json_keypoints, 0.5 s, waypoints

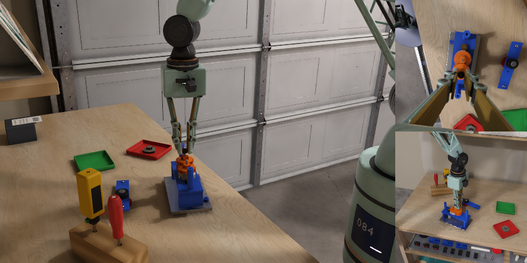R 495 -407 1020, 0 0 -100, 96 -28 0, 17. Camera 932 542 1482, -42 -83 -37, -89 45 0
{"arm": {"points": [495.5, -406.6, 1140.3, 477.9, -401.4, 1020.3, 513.0, -411.8, 1020.3]}}

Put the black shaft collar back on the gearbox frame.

{"arm": {"points": [495.2, -406.8, 1127.2, 469.6, -399.1, 1007.2, 521.2, -414.4, 1007.3]}}
